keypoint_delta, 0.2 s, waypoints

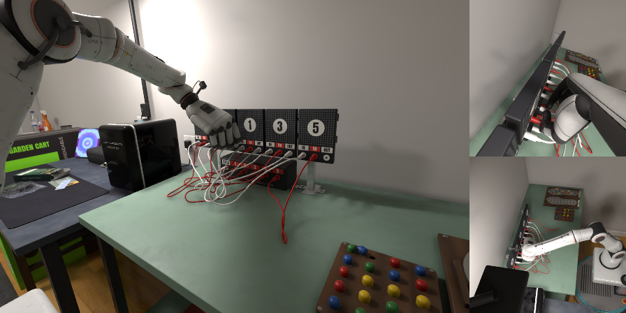R -37 197 770, 18 94 28, 79 3 -61, 0, tips 26 53 154, 26 79 157, 9 64 91, -14 61 81, -31 59 73. Base. Camera 1097, -2 28 96, 100 6 0

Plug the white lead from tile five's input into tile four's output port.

R500500500497500503504500498t501504498i500497499m500500500r500500500l501500500 B500500500
